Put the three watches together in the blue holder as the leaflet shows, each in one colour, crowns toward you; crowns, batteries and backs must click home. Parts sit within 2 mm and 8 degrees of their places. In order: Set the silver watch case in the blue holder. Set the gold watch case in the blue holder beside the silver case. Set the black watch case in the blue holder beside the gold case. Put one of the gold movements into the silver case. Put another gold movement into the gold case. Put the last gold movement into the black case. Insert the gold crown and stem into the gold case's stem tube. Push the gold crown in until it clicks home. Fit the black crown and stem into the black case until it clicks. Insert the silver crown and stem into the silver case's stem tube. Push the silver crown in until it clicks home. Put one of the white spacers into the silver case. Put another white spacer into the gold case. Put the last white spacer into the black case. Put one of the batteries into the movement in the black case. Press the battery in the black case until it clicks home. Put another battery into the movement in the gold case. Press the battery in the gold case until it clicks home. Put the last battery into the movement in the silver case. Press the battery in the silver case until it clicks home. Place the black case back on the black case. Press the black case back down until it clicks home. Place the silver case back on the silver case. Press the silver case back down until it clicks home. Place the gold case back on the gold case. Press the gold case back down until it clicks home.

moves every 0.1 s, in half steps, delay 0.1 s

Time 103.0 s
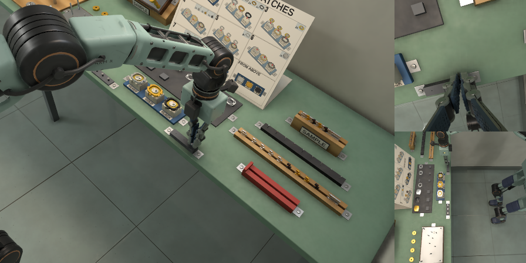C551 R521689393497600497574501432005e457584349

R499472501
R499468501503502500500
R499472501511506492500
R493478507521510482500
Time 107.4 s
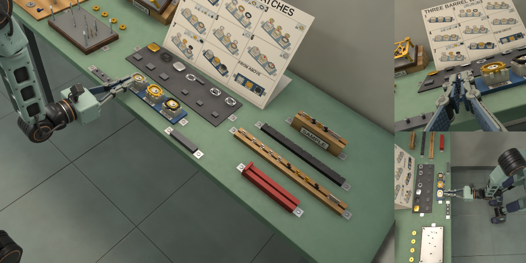C551 R469686440572505569569501428005e414595389

hold
hold
R500500497
R497500494
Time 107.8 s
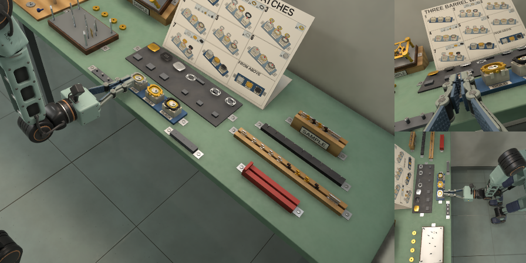C551 R469686440572505569569501428005e414595389

R493500493
R492498491
R493498493
R497500497
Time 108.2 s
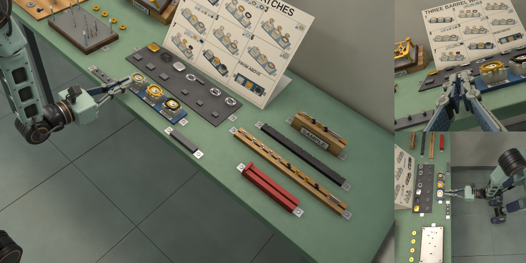C551 R468686438572505569569501428005e414595389

hold
R503500503
R504500504
R506500506
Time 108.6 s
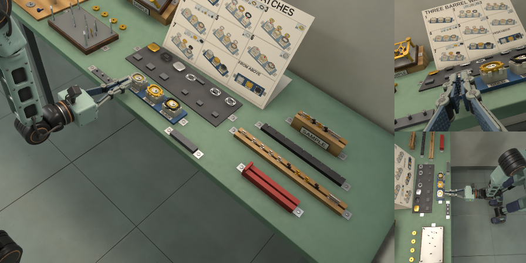C551 R468686438572505569569501428005e414595389

R506500506
R506500506
R506500506
R506502506
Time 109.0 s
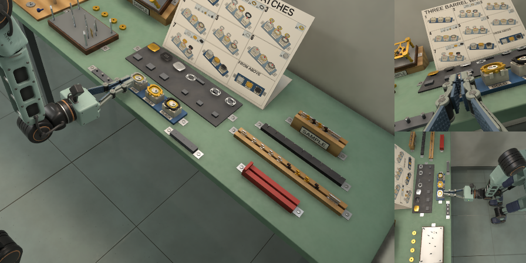C551 R469686440572505569569501428005e414595389

R500500500
hold
hold
hold
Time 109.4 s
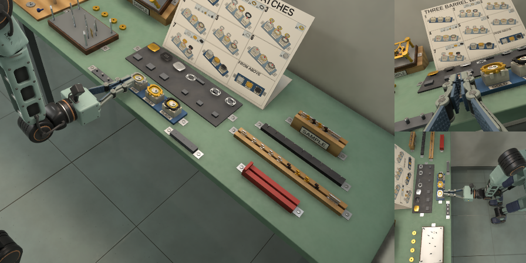C551 R469686440572505569569501428005e414595389

hold
hold
hold
R497500497499500501500
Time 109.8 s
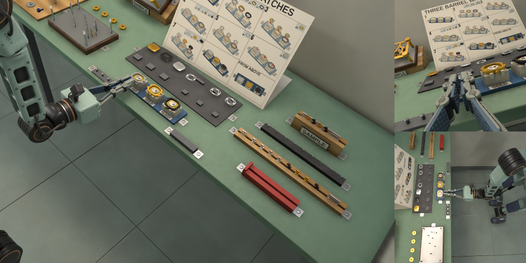C551 R469686440572505569569501428005e414595389

R494500494
R493498493497500503500
R493498493
R494498494499500501500
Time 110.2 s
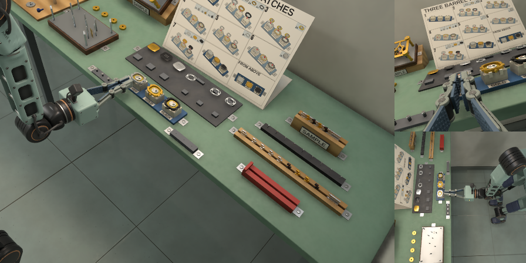C551 R468686439572507569569501428005e414594389

hold
R501500501
R503502503
R506502503
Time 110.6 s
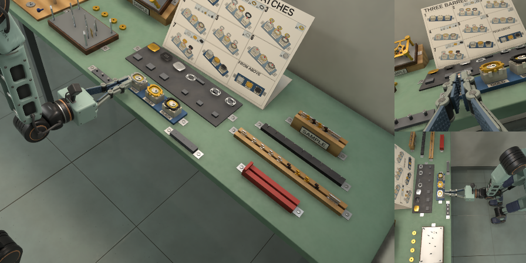C551 R468686438572508569569501428005e414593389

R507500504
R506500506
R506500506
R506500506
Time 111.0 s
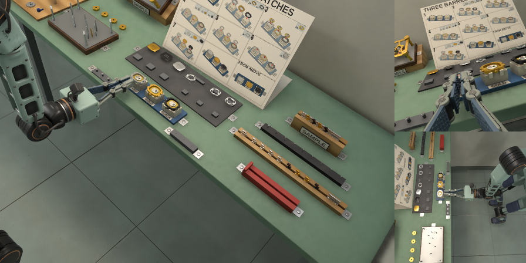C551 R469686439572508569569501428005e414593388

R507500507
R506502506
R500500500
hold
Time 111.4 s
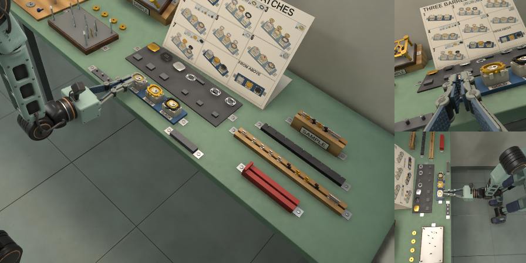C551 R470686440572508569569501428005e414593388

hold
hold
hold
hold
hold
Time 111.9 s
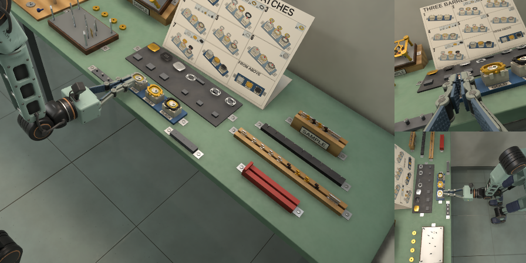C551 R470686440572508569569501428005e414593388

R497500500
R496500499
hold
R500500500
R504500504
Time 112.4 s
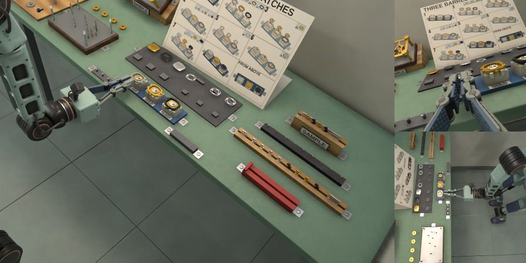C551 R469686440572508569569501428005e414593388

R508500506
R507500504
R500500500
hold
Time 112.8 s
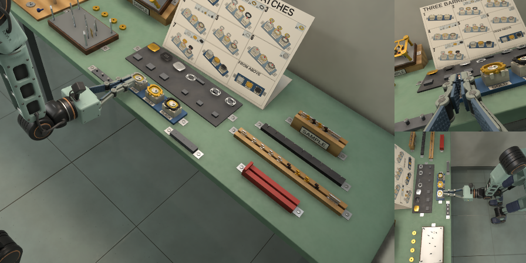C551 R470686440572508569569501428005e414593388

hold
hold
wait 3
R499500499
hold
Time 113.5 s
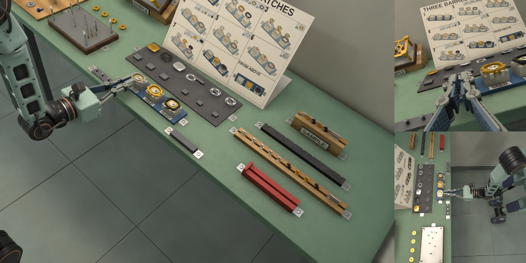C551 R470686440572508569569501428005e414593388

R499500499
hold
R503500503
R506500506
R506500506
